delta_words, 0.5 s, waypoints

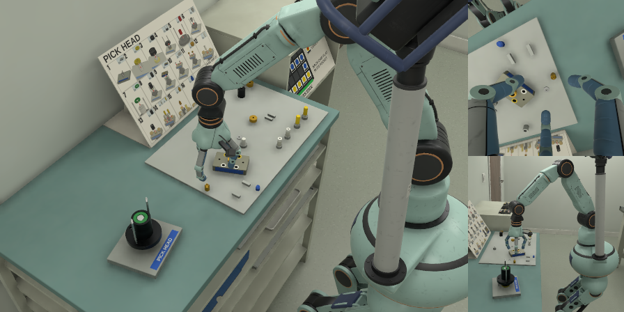R -49 947 926, 0 100 0, -100 0 -5, 80, tips 0 -48 147, 42 24 146, -42 24 146. Base. Camera 1041, 1 70 71, 100 -1 0

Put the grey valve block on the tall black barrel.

R right 63 down 37 away 77 cw 14 open 1t500500500i500500500m500500500 B500500500
